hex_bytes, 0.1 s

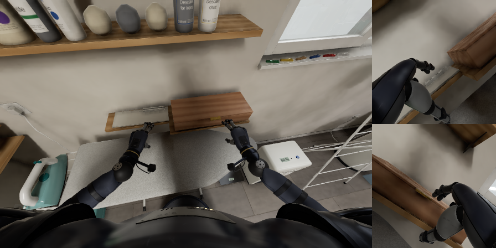R 210 554 349, -21 67 71, -19 -74 64, 83, tips 15 -2 124, 24 96 126, 6 96 126, -10 41 65, -21 39 59. L -187 560 326, 10 77 63, -13 64 -76, 96, tips 15 12 123, 24 -106 124, 6 -106 125, -10 -41 66, -21 -39 60. Base. Head 0 54. Camera 1602, 0 81 58, 100 0 0

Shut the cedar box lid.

7E07BA7D08378237E706A8007E3800801820800800818800800800800800800800800800800800800800000800800800800800800800800800800800800800800800800800800800800
